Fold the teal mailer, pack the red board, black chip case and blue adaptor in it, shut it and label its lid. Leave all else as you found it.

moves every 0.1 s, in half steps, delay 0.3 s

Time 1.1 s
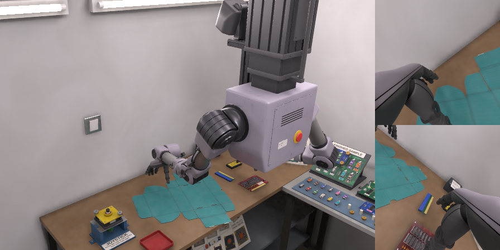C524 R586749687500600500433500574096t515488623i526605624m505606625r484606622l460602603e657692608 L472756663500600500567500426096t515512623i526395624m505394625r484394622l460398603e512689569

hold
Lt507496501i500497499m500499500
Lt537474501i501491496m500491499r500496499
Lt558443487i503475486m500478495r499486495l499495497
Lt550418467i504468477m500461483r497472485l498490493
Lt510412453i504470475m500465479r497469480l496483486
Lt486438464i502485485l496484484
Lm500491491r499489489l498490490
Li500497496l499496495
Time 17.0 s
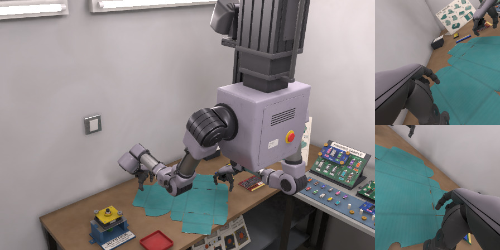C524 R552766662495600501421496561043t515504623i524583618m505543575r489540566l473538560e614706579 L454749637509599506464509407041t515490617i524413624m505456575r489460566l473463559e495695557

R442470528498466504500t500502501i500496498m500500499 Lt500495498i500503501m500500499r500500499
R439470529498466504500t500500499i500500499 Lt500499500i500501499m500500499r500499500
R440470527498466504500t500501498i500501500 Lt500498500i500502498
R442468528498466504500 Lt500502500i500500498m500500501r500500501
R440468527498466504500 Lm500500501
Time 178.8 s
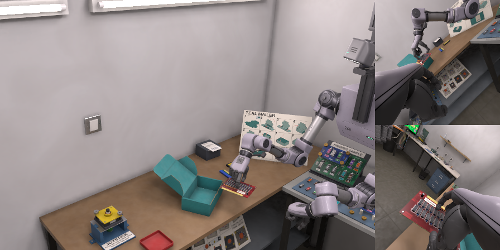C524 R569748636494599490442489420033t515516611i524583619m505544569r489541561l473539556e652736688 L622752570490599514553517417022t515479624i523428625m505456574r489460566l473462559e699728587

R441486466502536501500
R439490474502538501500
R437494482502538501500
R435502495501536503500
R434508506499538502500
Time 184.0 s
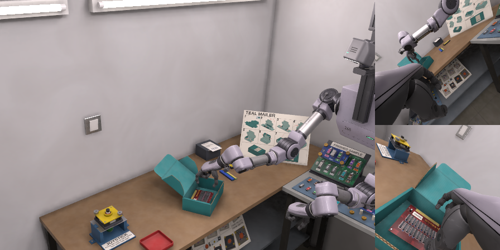C524 R530755648489599503405489530045t515505622i524588623m505544574r489540566l473538559e633715670 L622752570490599514553517417022t515479624i523428625m505456574r489460566l473462559e699728587

Rt500487499i501508500m500557537
Rt500492499i500505499m500543516
Ri500503499m500523501
Rm500511499
Rm500507500
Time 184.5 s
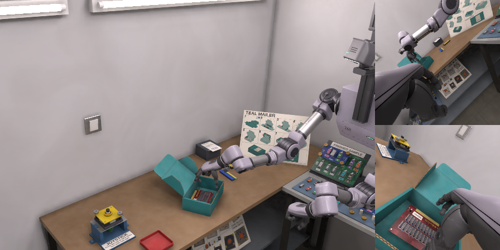C524 R530755648489599503405489530085t515491623i526603625m505580623r489540566l473538559e633715670 L622752570490599514553517417022t515479624i523428625m505456574r489460566l473462559e699728587

hold
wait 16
R497496501500498500500t500503501i500499501
R481482501500484500500t500509501i499492501m500496500
R466468509501470498500t500512501i499488501m500492500
R474466532503464499500t500512500i499487500m500490500
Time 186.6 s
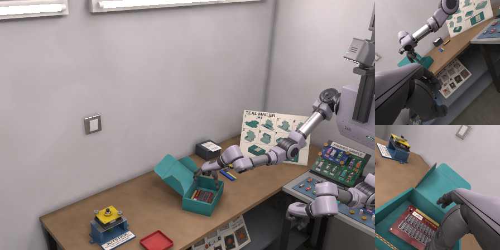C524 R530755648489599503405489530096t515488623i526605624m505607625r489540566l473538559e633715670 L622752570490599514553517417022t515479624i523428625m505456574r489460566l473462559e699728587

R492474553503462499500t500505500i500495500m500489500
R508486561501462498500t500505500i500496500m500495500
R515488562501462498500m500495500
R517492561501462498500t500505500m500499500
R519496562501462498500t500509500i500496500m500496500r500500498l500500499
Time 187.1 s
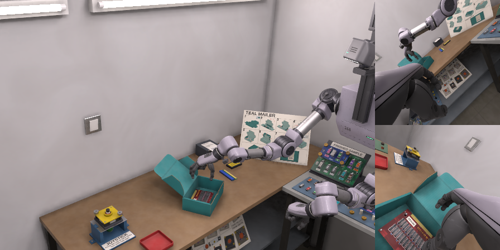C524 R525748652489599502401489508079t515501624i525592625m505598625r489540566l473538559e630716678 L621752570490599514553517417022t515479624i523428625m505456574r489460566l473462559e699728587

R523498564501462498500t500499500i500499500r500501500l500500501
R524498562501462498500t500497500r500500501l500500501
R524500561501464498500r500500501l500500501
R524502561501464498500i500501500
R524504561501462498500
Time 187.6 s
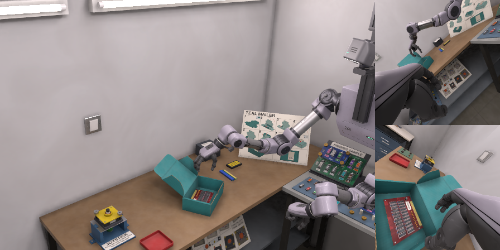C524 R530746671490600500406490469065t515509624i524588625m505590625r489540565l473538559e632724700 L622752570490599514553517417022t515479624i523428625m505456574r489460566l473462559e699728587

R527504560499462497500
R527504560499464497500
R527506560501464498500
R525506559501464498500
R527508560502462496500
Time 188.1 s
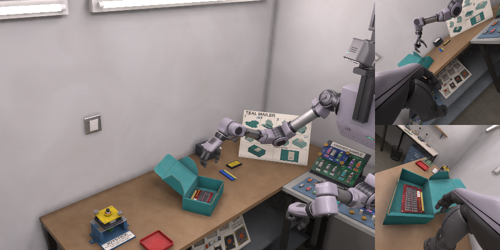C524 R537746685491600498421492440070t515504624i524589625m505589625r489540566l473538560e634722726 L622752570490599514553517417022t515479624i523428625m505456574r489460566l473462559e699728587

R527510560500462496500
R528510558499464497500
R528510558501464498500
R530512559501462498500
R529512556501462498500
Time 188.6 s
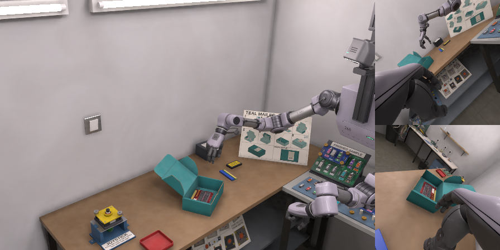C524 R545748703494600497450494414070t515504624i524589625m505589625r489540566l473538560e636713746 L622752570490599514553517417022t515479624i523428625m505456574r489460566l473462559e699728587

R529512556502462496500
R530516554502462496500
R531518553501464498500
R531520553503464499500
R532522551503462499500
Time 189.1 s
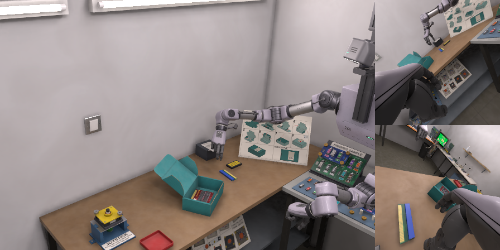C524 R554751718497600496483495402070t515504624i524589625m505589625r489540566l473538560e636704756 L622752570490599514553517417022t515479624i523428625m505456574r489460566l473462559e699728587

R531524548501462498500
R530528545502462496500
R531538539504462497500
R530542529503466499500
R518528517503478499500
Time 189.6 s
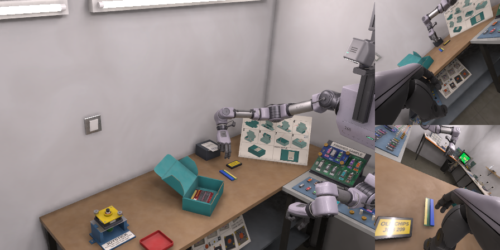C524 R562757733498600496519496402070t515504624i524589625m505589625r489540566l473538560e635702756 L622752570490599514553517417022t515479624i523428625m505456574r489460566l473462559e699728587

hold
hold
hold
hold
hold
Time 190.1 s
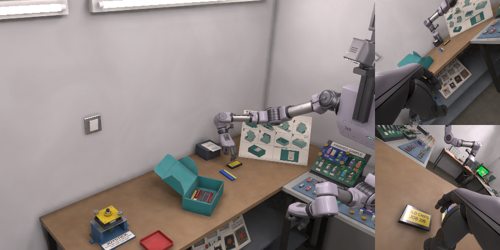C524 R568764739500600497542497409070t515504624i524589625m505589625r489540566l473538560e633705752 L622752570490599514553517417022t515479624i523428625m505456574r489460566l473462559e699728587

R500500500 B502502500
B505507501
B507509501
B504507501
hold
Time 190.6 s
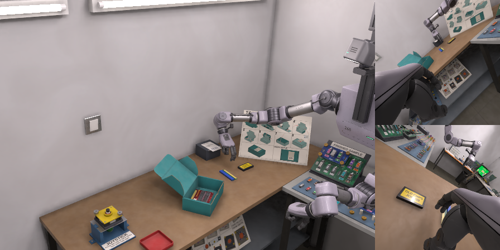C524 R568764739501600498542498409070t515504624i524589625m505589625r489540566l473538560e633705751 L622752570490599514553517417022t515479624i523428625m505456574r489460566l473462559e699728587

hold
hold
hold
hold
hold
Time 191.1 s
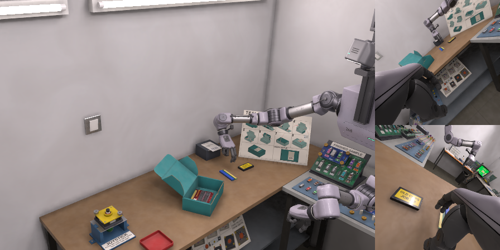C524 R568764735501600498542498409070t515504624i524589625m505589625r489540566l473538560e632705748 L622752566490599514553517417022t515479624i523428625m505456574r489460566l473462559e699728583

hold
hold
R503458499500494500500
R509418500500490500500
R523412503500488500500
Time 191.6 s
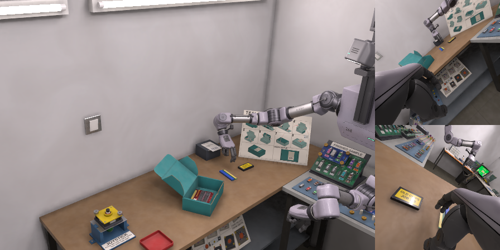C524 R568764735501600498542498409070t515504624i524589625m505589625r489540566l473538560e632705748 L622752566490599514553517417022t515479624i523428625m505456574r489460566l473462559e699728583

R543432500500486500500
R563478497501486498500
R577526496499488497500
R575560495498488499500
R565572496498486499500
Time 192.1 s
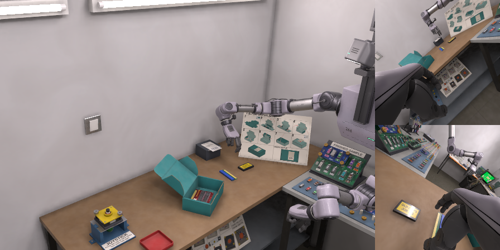C524 R575747735500600499551499414070t515504624i524589625m505589625r489540566l473538560e637695760 L622752566490599514553517417022t515479624i523428625m505456574r489460566l473462559e699728583

R556578496498486499500
R548576498498488499500
R531548501
R512516499
hold
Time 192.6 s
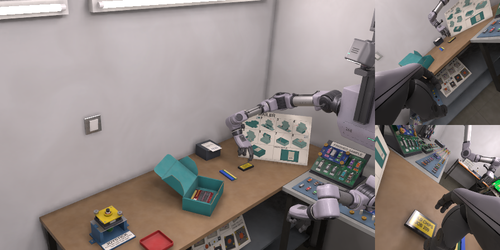C524 R591762734501600499560499420070t515504624i524589625m505589625r489540566l473538560e646687770 L622752566490599514553517417022t515479624i523428625m505456574r489460566l473462559e699728583

hold
R497516501
R495530502
R496530498
R498524499
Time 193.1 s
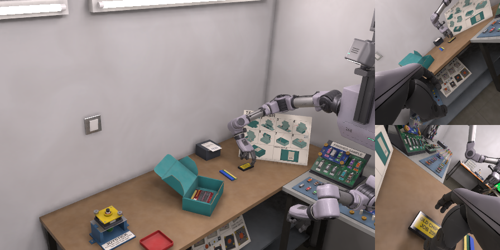C524 R595769734501600498563498422070t515504624i524589625m505589625r489540566l473538560e648691770 L622752566490599514553517417022t515479624i523428625m505456574r489460566l473462559e699728583

R500522500
R502520501
R500512500
hold
hold
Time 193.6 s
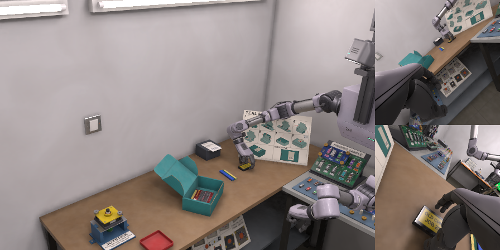C524 R594776734501600498563498422070t515504624i524589625m505589625r489540566l473538560e649701766 L622752566490599514553517417022t515479624i523428625m505456574r489460566l473462559e699728583

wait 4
R499500502
hold
hold
hold
Rt500504500i500496500m500496500
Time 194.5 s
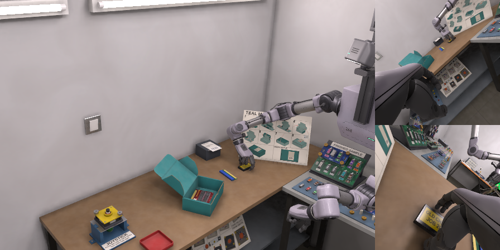C524 R594777734501600498563498422070t515504624i524589625m505589625r489540566l473538560e649702765 L622752566490599514553517417022t515479624i523428625m505456574r489460566l473462559e699728583

Rt500508500i499492500m500493500
Rt500511500i499490500m500490500
Rt500512500i499489500m500489500
Rt500510500i500495500m500490500
Rt500498500i500495500m500495500
Rt500502500i500498500m500499500l500500499
Rt501510499i500496500m500497499r500500498l500500497
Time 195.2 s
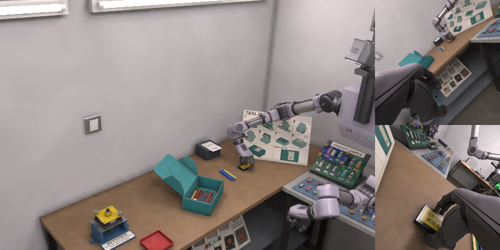C524 R594777734501600498563498422053t515513624i524580625m505581625r489540566l473538560e649702765 L622752566490599514553517417022t515479624i523428625m505456574r489460566l473462559e699728583

Rt501519497i500494499m500495498r500500497
Rm500494498r500500497l500500497
Rt501518497i499490499m500490498r500500497l500500498
Ri499489498r500500497l500500498
Rr500500497l500500498
